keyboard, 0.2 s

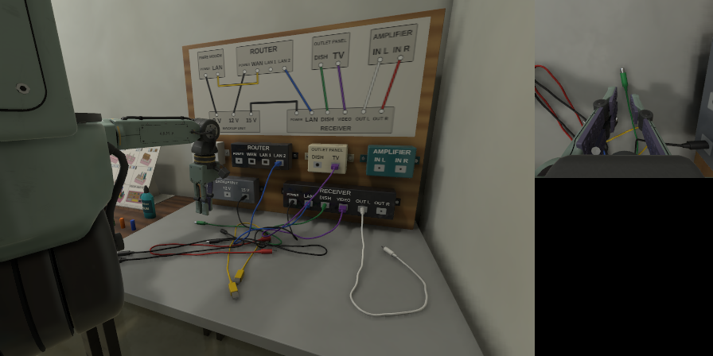R -204 281 730, -7 100 4, 43 0 90, 21. Base. Camera 1130, 0 25 97, 100 2 0

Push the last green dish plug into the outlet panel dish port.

> a3 f15 w4 q5
